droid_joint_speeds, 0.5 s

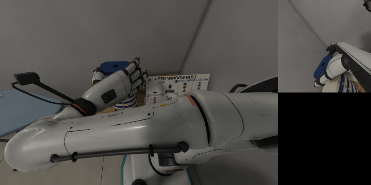R joints -85 -19 126 -144 158 119, 352 204 423, 98 3 -21, 6 -99 13, 136, tips 22 -5 178, 32 165 169, 5 143 178, -23 194 150, -53 170 126. Torso joints 305. Base. Camera 16 147 647, 64 -8 -76, -13 -99 0

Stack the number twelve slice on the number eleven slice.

[0.22, 0.03, -0.01, 0.38, -0.54, 0.41, 0.10, 0.000, 0.000, 0.000, 0.000, 0.000, 0.000, 0.000, 0.000, 0.000, 0.000, 0.000, 0.000, 0.000, 0.000, 0.000, 0.000, 0.000, 0.000, 0.000]
